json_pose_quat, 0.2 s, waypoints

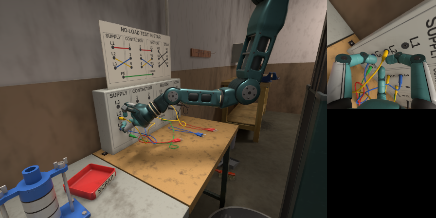R 548 249 160, 94 -1 -35, 16 -87 47, 23, tips 0 -21 136, 17 10 136, -17 10 136. Base. Camera 47 667 381, 56 -79 -27, -82 -57 -4
{"arm": {"position": [0.548, 0.249, 0.160], "rotation": [0.149, 0.794, 0.207, 0.552], "gripper": 0.023, "thumb": [0.000, -0.021, 0.136], "index": [0.017, 0.010, 0.136], "middle": [-0.017, 0.010, 0.136]}, "base": [0.000, 0.000, 0.000]}

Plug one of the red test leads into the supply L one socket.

{"arm": {"position": [0.540, 0.248, 0.164], "gripper": 0.026, "thumb": [0.000, -0.021, 0.137], "index": [0.019, 0.010, 0.136], "middle": [-0.018, 0.011, 0.136]}}
